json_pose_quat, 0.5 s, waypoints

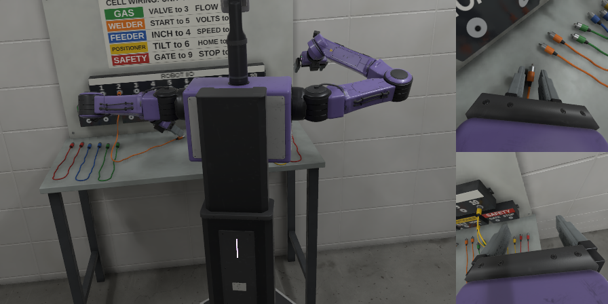R 555 -224 1109, 79 18 -59, 23 -97 0, 94. L 508 350 839, 53 -47 -71, -67 -74 0, 30. Base. Camera -1446 -211 1628, 90 16 -41, 15 -99 -6
{"right": {"position": [0.555, -0.224, 1.109], "rotation": [0.053, -0.885, -0.100, -0.451], "gripper": 0.094}, "left": {"position": [0.508, 0.350, 0.839], "rotation": [0.135, 0.863, -0.331, 0.357], "gripper": 0.030}, "base": [0.000, 0.000, 0.000]}

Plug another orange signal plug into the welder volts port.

{"right": {"position": [0.555, -0.224, 1.108]}, "left": {"position": [0.515, 0.344, 0.820], "rotation": [0.137, 0.864, -0.326, 0.359]}}
